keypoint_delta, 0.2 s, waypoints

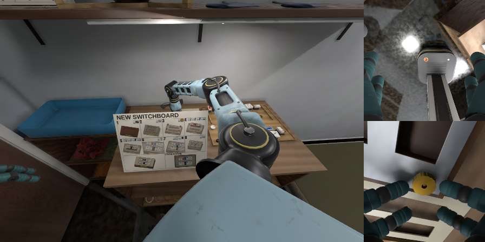R -34 583 617, 8 100 3, -36 0 93, 31, tips 19 -23 109, 19 24 109, -19 23 109, -19 -23 109. L -465 355 76, 0 100 0, 58 0 81, 112, tips 19 66 131, 19 -66 131, -19 -66 131, -19 66 131. Base. Head -54 46. Camera 625, 0 72 70, 100 0 0

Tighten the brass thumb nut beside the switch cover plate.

R500499502509500505485501502t500500500i500500500m500500500r500500500 L500500500 B500500500 E501500
